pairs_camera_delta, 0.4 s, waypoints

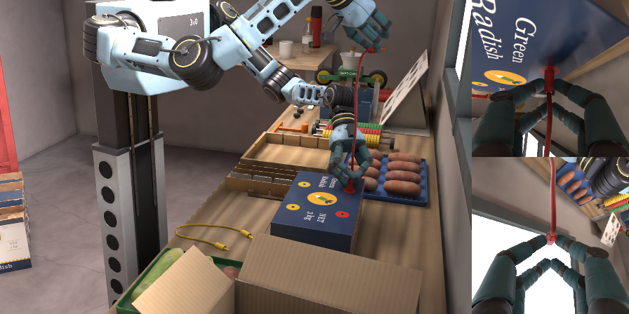R 311 -256 1116, 66 50 56, -45 -33 83, 9, tips 19 -11 131, 19 13 131, -19 6 130, -19 -6 130. L 278 51 1211, 5 91 -41, 99 -1 10, 7, tips 18 10 130, 19 -14 130, -19 -5 126, -19 5 126. Base. Camera 635, 0 -93 -37

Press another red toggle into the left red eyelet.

R: position x=+0 y=+0 z=+0 rotation rx=+0.2 ry=+0.1 rz=+0.1 grip=-9 thumb thumb_x=+0 thumb_y=+6 thumb_z=-2 index index_x=+2 index_y=-9 index_z=-3 middle middle_x=+0 middle_y=-5 middle_z=-2 ring ring_x=+0 ring_y=+5 ring_z=-2 | L: position x=+0 y=+4 z=+0 grip=+13 thumb thumb_x=+0 thumb_y=+8 thumb_z=+0 index index_x=+0 index_y=-7 index_z=+0 middle middle_x=+0 middle_y=-16 middle_z=+4 ring ring_x=+0 ring_y=+16 ring_z=+4
